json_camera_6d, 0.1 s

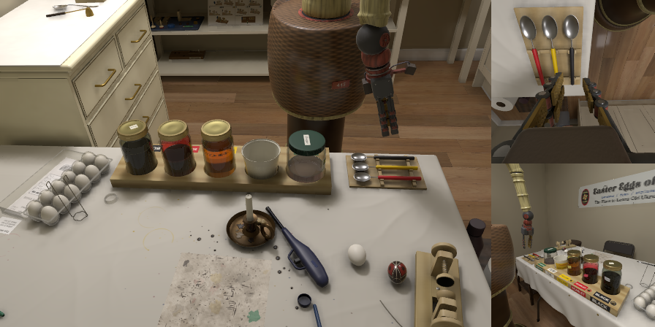R 419 -115 1205, 34 74 58, 8 -64 77, 35. Camera 837, -6 -78 -63
{"arm": {"position": [0.419, -0.115, 1.205], "rotation": [-0.936, 0.214, 0.279, 0.084, -0.636, 0.767], "gripper": 0.035}}

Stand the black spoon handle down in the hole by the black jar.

{"arm": {"position": [0.439, -0.085, 1.231], "rotation": [-0.929, 0.212, 0.304, 0.105, -0.636, 0.764], "gripper": 0.035}}
